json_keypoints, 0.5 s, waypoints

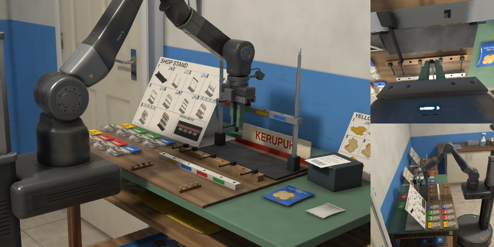R 610 -110 153, -1 0 -100, 1 -100 0, 14. Base. Camera -607 -1383 617, 60 76 -26, 78 -62 1
{"arm": {"points": [610.7, -109.8, 273.5, 609.8, -92.7, 153.5, 610.1, -126.7, 153.5]}, "base": [0.0, 0.0, 0.000]}

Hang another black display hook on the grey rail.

{"arm": {"points": [688.0, -131.0, 347.4, 687.9, -121.5, 227.4, 688.1, -141.5, 227.5]}, "base": [0.0, 0.1, 0.000]}
